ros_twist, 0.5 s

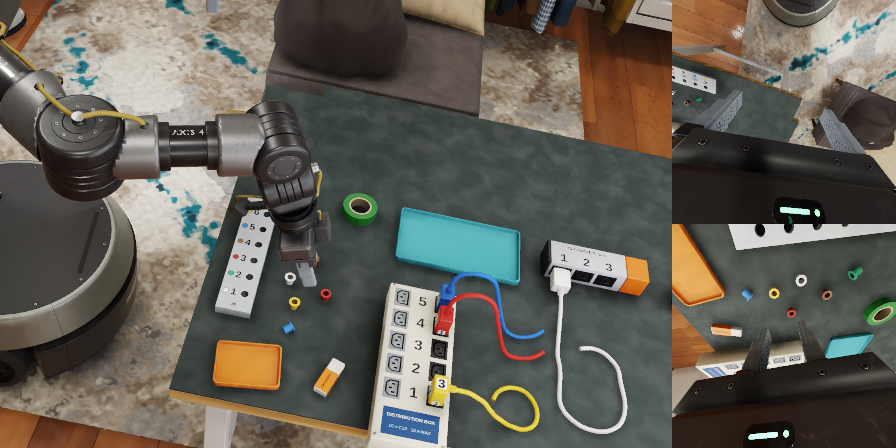R 660 -438 104, 27 4 -96, -2 100 4, 38. L 457 -3 288, 0 0 -100, 0 100 0, 110. Camera 584 -1223 1113, 8 65 -75, 99 3 14

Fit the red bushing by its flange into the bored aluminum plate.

right_twist: {linear: {x: 0.064, y: 0.028, z: -0.079}, angular: {x: -0.06, y: 0.22, z: -0.03}}
right_gripper: {position: 0.038}
left_twist: {linear: {x: 0.000, y: 0.000, z: 0.000}, angular: {x: 0.00, y: 0.00, z: 0.00}}
left_gripper: {position: 0.110}
